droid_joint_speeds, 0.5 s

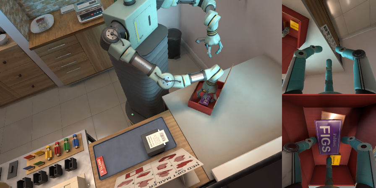R joints 55 -2 -63 55 80 -109 -71, 547 22 824, 0 0 -100, -90 43 0, 76, tips 0 -46 146, 40 23 147, -39 23 146. L joints 57 57 -67 123 96 -108 67, 444 278 956, 21 0 -98, -86 48 -18, 42, tips 0 29 146, 25 -15 147, -25 -15 147. Torso joints 461. Base. Camera 672 -642 1802, -44 37 -82, 79 59 -16

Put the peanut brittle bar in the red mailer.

[0.06, 0.06, 0.03, 0.20, 0.18, -0.24, 0.21, 0.47, 0.000, 0.000, 0.000, 0.000, 0.000, 0.000, 0.000, 0.000, 0.000, 0.00, 0.00, 0.00, 0.00, 0.00, 0.00, 0.00, 0.71, 0.000, 0.000, 0.000, 0.000, 0.000, 0.000, 0.000, 0.000, 0.000, 0.000, 0.000, 0.000, 0.000]
